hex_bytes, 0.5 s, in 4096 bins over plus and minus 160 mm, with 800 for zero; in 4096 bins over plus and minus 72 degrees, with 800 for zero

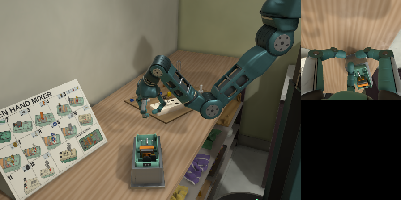R -15 572 1008, 0 100 0, 66 0 -75, 27, tips 0 -22 136, 19 11 136, -19 11 136. Base. Camera 702, -1 45 89, 100 1 0

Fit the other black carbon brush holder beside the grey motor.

BDC43B8138027FEA32D0D800800800800800800800800800800800800
